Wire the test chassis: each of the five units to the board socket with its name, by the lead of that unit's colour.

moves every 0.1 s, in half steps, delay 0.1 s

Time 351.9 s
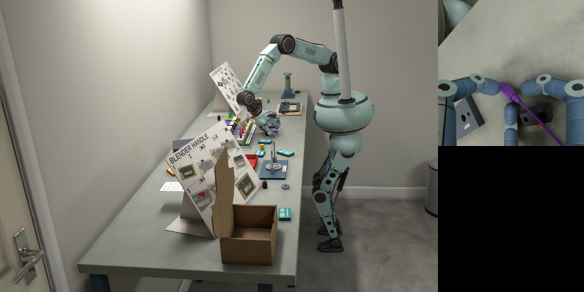C520 R559691805557580520425560473030t500477632i519511632m480511632e576583830

hold
R500502500t500506500i496498500m504498500
R501504502
R499506503i496498500m504498500
Rt500504500i496498500m504498500
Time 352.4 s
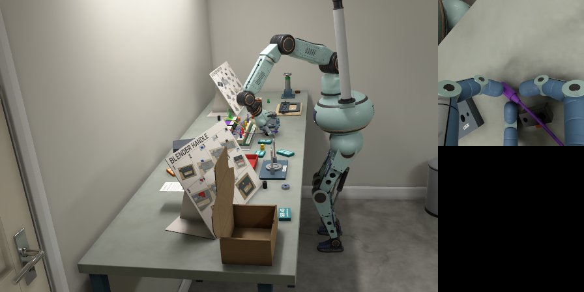C520 R558692805556580520425560473022t500482632i517509632m483509632e576583829

R501506502t500503500i496498500m504499500
Rt500503500i496498500m504499500
Rt500498500i496498500m504499500
Ri496498500m504499500
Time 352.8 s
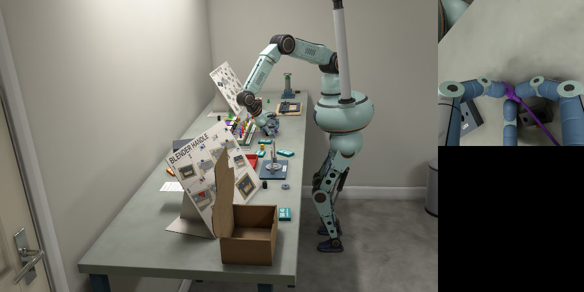C520 R558692806556580520424560473014t500484632i513507632m486507632e576583830

Ri500501500m504499500
Rt500501500i499501499m501501500
Rt500504498i495499497m504500497
R502502499t500507497i492497495m507498495
